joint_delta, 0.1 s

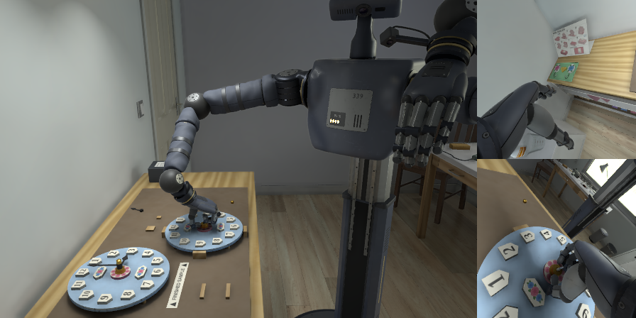R joints 72 59 -111 86 110 -81 -134, 361 -366 45, -3 -7 -100, -91 41 0, 14, tips 17 26 107, 17 68 108, 7 44 71, -10 40 62, -22 40 56. L joints 89 64 -55 122 76 -98 52, 476 268 456, 0 0 -100, -100 0 0, 96, tips 15 12 123, 21 -106 124, 4 -106 125, -12 -107 122, -28 -104 102. Torso joints 807. Base. Camera 1042 403 607, -71 -64 -30, -66 75 -2

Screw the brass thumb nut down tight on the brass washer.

R513463478548380442386501t500500500i500500500m500500502r500500502l501499502 L500500500500500500500500 B500500500
